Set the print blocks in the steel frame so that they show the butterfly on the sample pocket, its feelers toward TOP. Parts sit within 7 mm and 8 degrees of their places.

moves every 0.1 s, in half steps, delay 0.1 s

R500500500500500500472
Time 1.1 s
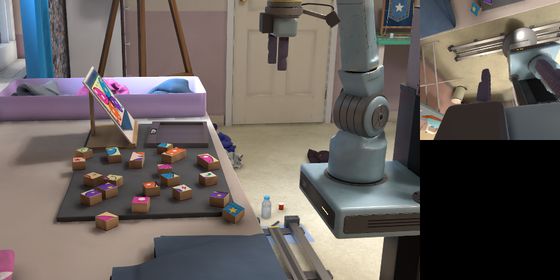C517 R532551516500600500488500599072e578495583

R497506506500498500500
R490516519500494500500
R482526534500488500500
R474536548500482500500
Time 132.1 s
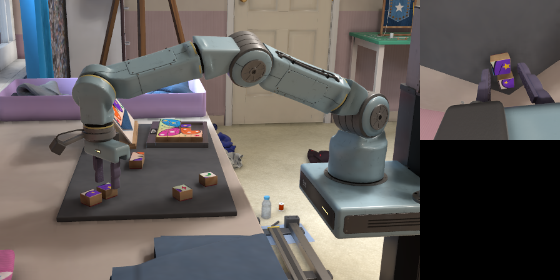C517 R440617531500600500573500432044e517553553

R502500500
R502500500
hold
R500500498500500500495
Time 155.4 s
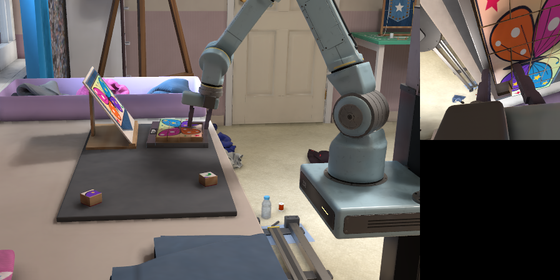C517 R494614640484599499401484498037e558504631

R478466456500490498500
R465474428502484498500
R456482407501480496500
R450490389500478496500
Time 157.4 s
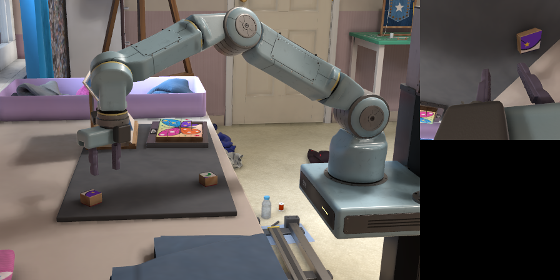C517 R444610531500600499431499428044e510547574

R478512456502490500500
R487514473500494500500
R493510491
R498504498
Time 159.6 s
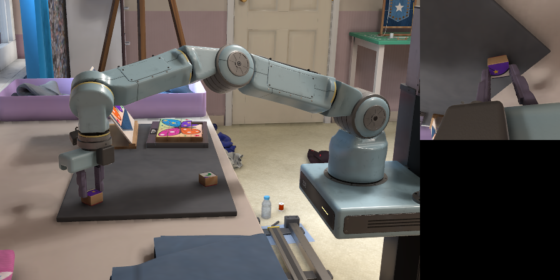C517 R439614522500600500435500424031e508558565

R518456544500524500500
R526468565500536500500
R532480577500542500500
R535488588500548500500e528420577
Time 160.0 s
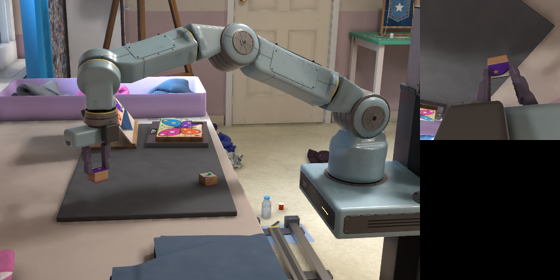C517 R444606532500600500421500439031e513541577

R542490608500558500500
R547492621500566500500
R552494627500570500500
R552494627500570498500
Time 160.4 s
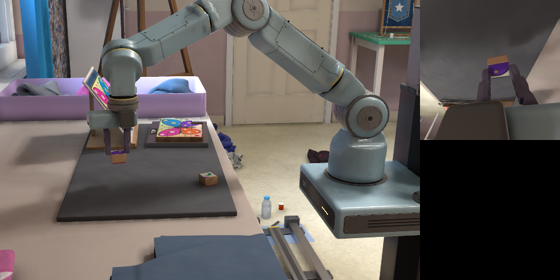C517 R453604556499600500402499479031e523524594

R550496625500568498500
R550498627500568500500
R550500627502568500500
R550502627502570498500
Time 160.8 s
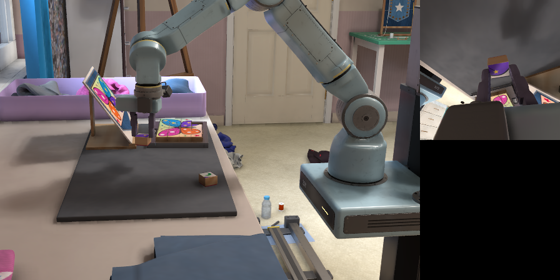C517 R464603584499600500405499531031e534513605

R550504627500570498500
R550504627500568500500
R550506627502568500500
R550508629502568500500
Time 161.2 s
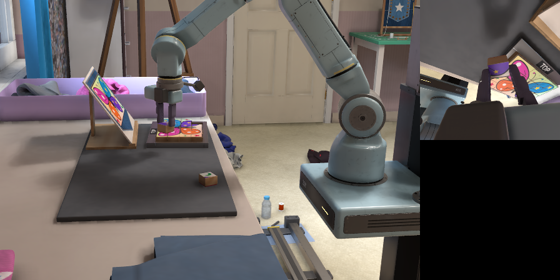C517 R475604611500600500433500574031e543507613

R548508627500568500500
R547508621500566500500
R541510608500558500500
R535512584500546498500
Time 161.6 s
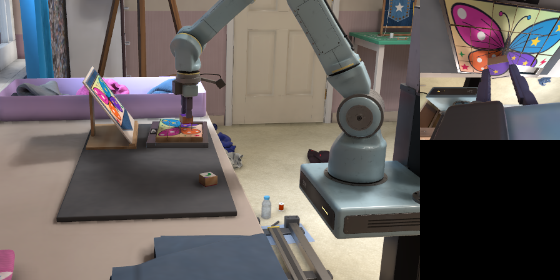C517 R486606638500600500478500597031e548506620

R523514556502530498500
R512512531502516500500
R503508512
R500506504500502500500
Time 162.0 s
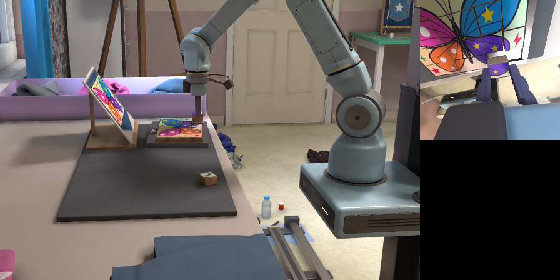C517 R490609649500600501498499600031e548506623

hold
hold
hold
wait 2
R500508498494500501500
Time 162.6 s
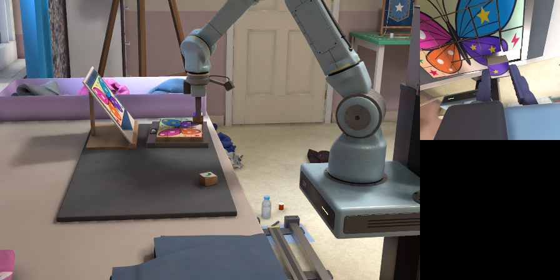C517 R490609649501600501498499600031e547507623

R500516498488500501500
R498518500482500502500
R496514500480498500500
R496516500484500500500
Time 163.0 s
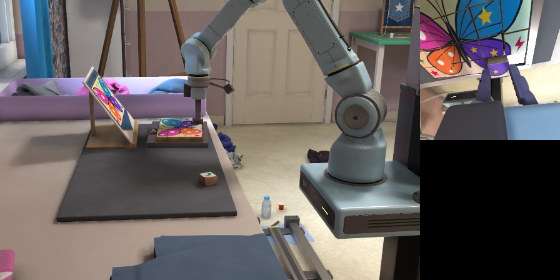C517 R490613649500599489498511599031e546509629

R498516498490500501500
R500508496496500500500
hold
hold
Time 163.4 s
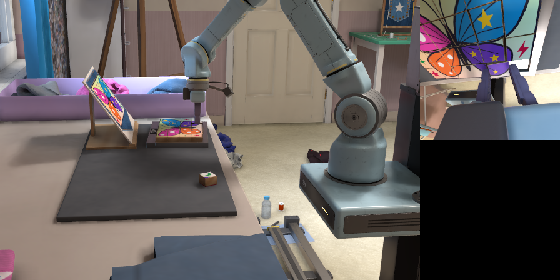C517 R489615648500599485498515599031e545510631

hold
R500500498500500500510
R501500494500500500505
hold
R500500498
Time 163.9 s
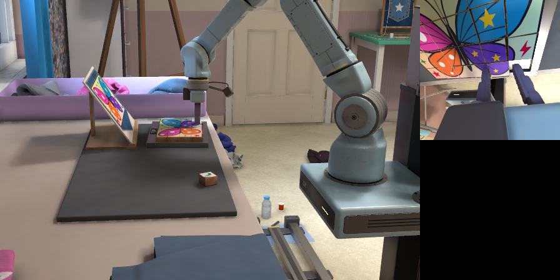C517 R489614647500599485498515599036e545510631

hold
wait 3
R500484500
R501468494500500500508
R503462475502496500500
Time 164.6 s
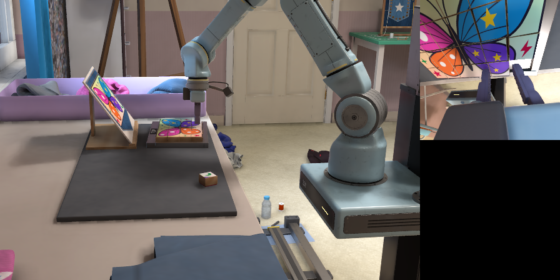C517 R489612647500599485498515599036e547509629

R504466451502494500500
R508474418502490500500
R511482394504486500500
R513490377506484499500
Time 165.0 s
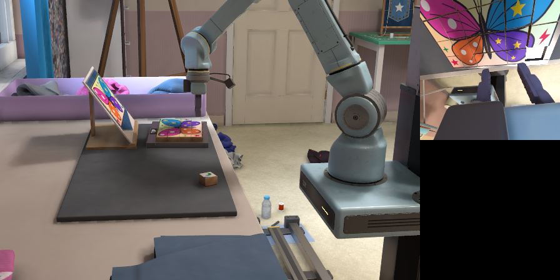C517 R491606634500599486492514599044e551504620

R514494369506482501500
R514498367504482501500
R514502365504484501500
R513504363506484499500
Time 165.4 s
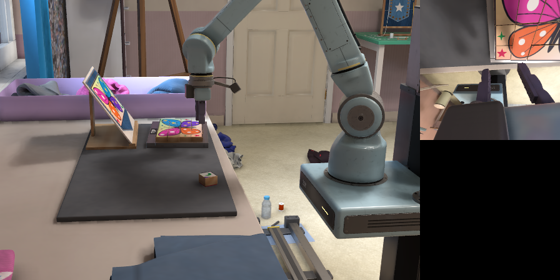C517 R494605606501600491479509597044e555501608

R514506365506482501500
R514510367504482501500
R516512367504482501500
R514514365504482501500
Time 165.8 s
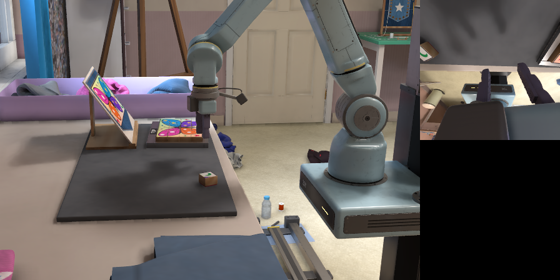C517 R497606577501600495467505594044e553501596

R514514369504484501500
R512516382504486501500
R510516402502488502500
R506518431502490502500
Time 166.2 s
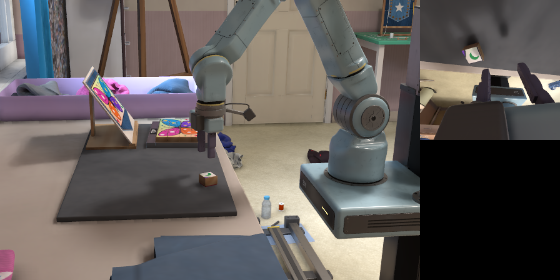C517 R499610550501600499456501590044e549505583

R503518459
R502514484500498500500
hold
hold
